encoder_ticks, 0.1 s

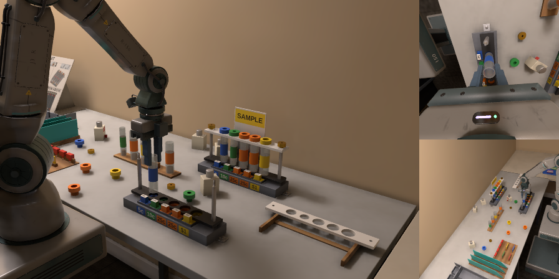R joints 43 5 31 133 -3 43 -98, 383 -76 153, 0 1 -100, 100 -4 -1, 25. Torso joints 541. Base. Camera -361 -819 582, 76 56 -33, 60 -80 2
2532,2108,2395,3556,2009,2541,938,25,541,0,0,2048

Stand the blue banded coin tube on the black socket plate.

2533,2115,2393,3562,2004,2531,935,21,541,0,0,2048
